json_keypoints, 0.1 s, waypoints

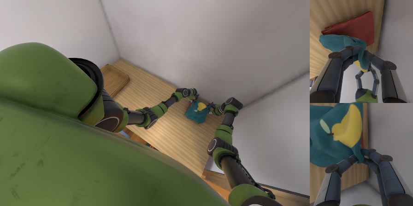R 672 -155 172, 49 36 -80, 84 5 53, 0, tips 0 -12 144, 12 6 146, -12 3 146. L 664 -22 171, 21 -46 -86, 89 -27 36, 2, tips 0 11 144, 12 -8 146, -12 -8 146. Base. Camera 88 34 1008, 38 25 -89, 55 -84 0
{"right": {"points": [613.8, -197.9, 268.0, 663.6, -155.6, 166.8, 680.5, -154.6, 177.5], "thumb": [0.0, -12.0, 143.6], "index": [11.5, 5.9, 146.5], "middle": [-11.5, 2.6, 146.1]}, "left": {"points": [639.1, 32.6, 275.3, 674.2, -25.1, 175.5, 654.5, -19.2, 167.5], "thumb": [0.0, 11.3, 144.3], "index": [11.5, -7.9, 146.0], "middle": [-11.5, -7.8, 145.7]}, "base": [0.0, 0.0, 0.000]}

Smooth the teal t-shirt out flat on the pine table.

{"right": {"points": [624.8, -193.9, 263.4, 674.3, -150.3, 162.7, 691.1, -149.3, 173.4], "thumb": [0.0, 8.6, 133.0], "index": [11.5, -12.7, 136.8], "middle": [-11.5, -14.4, 136.9]}, "left": {"points": [650.4, 38.9, 271.8, 683.9, -19.6, 172.1, 666.0, -14.3, 165.0], "thumb": [0.0, -9.7, 133.6], "index": [11.5, 9.1, 138.1], "middle": [-11.5, 8.2, 138.1]}, "base": [0.3, -0.5, 0.000]}
